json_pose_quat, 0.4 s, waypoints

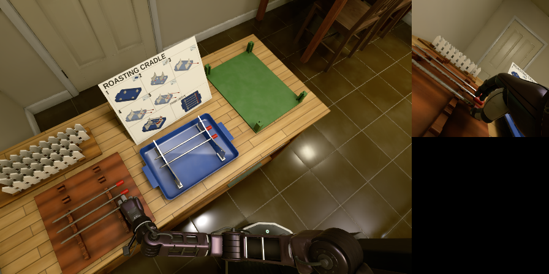R 560 -499 831, 22 -48 -85, 21 -83 52, 22, tips 13 22 105, 20 56 105, 5 57 105, -8 34 55, -18 32 50. Base. Camera 375 -308 1695, -20 -37 -91, -94 35 6
{"arm": {"position": [0.560, -0.499, 0.831], "rotation": [0.262, 0.953, 0.131, 0.080], "gripper": 0.022, "thumb": [0.013, 0.022, 0.105], "index": [0.020, 0.056, 0.105], "middle": [0.005, 0.057, 0.105], "ring": [-0.008, 0.034, 0.055], "little": [-0.018, 0.032, 0.050]}, "base": [0.000, 0.000, 0.000]}

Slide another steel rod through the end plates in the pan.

{"arm": {"position": [0.566, -0.508, 0.813], "rotation": [0.266, 0.952, 0.131, 0.079], "thumb": [0.014, 0.022, 0.104], "middle": [0.005, 0.057, 0.104], "ring": [-0.008, 0.033, 0.055], "little": [-0.017, 0.032, 0.049]}}
